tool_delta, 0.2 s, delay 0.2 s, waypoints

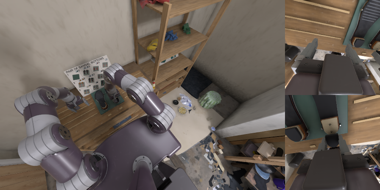R -244 812 422, 0 100 0, 83 0 56, 40. L -501 739 313, -1 100 0, 82 1 57, 94. Base. Camera 910, 1 86 51, 100 -1 0

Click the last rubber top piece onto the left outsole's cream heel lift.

R538501507500501500491 L501501501499500500500 B500500500
